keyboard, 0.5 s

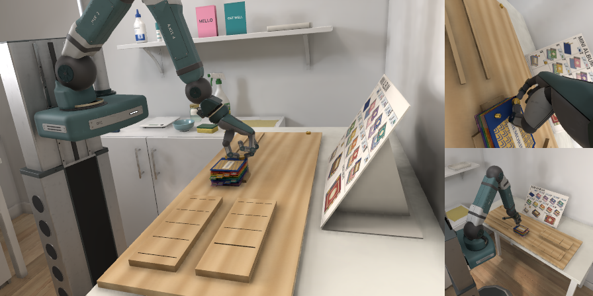R 27 357 961, -1 97 -24, 99 5 14, 4, tips 17 32 106, 21 60 108, 7 44 68. Base. Camera 414, -3 31 95, 100 9 0

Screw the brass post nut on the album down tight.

> a1 f1 w1 i11 e17 x4 thumb 2 7 -4 index 1 -5 -4 middle 0 0 -5
